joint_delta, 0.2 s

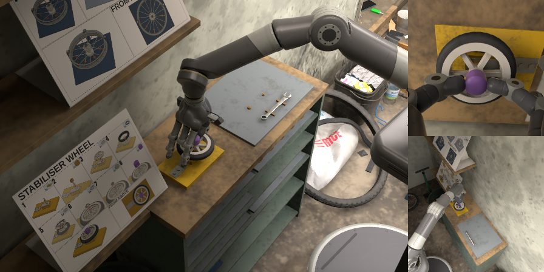R joints -29 58 17 65 -36 70 -71, 616 427 89, 0 0 -100, -13 99 0, 25, tips 0 -25 159, 30 94 176, 0 23 161, -30 96 176. Torso joints 833. Camera -287 1280 1424, 49 -48 -73, -70 -71 0

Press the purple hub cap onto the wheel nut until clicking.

R502471502509499522490504t500498499i500500500m500502498r500500500
